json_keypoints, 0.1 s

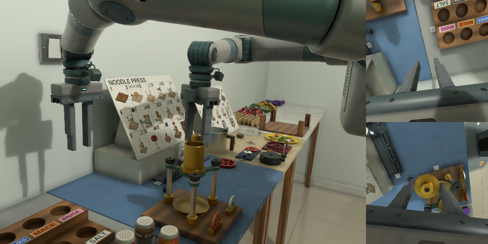R 511 -9 192, 1 0 -100, -89 45 0, 65. L 753 228 194, 0 0 -100, 12 99 0, 38. Base. Camera 151 808 449, 44 -87 -22, -89 -46 5
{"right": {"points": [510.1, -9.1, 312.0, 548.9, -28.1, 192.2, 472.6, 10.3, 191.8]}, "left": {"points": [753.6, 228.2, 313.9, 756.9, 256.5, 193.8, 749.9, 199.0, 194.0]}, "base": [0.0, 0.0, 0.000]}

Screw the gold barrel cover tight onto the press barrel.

{"right": {"points": [497.2, 24.0, 355.1, 529.3, 16.2, 235.2, 466.1, 32.3, 235.0]}, "left": {"points": [753.5, 228.2, 313.9, 756.9, 256.5, 193.7, 749.8, 199.0, 194.0]}, "base": [-0.1, 0.1, 0.000]}
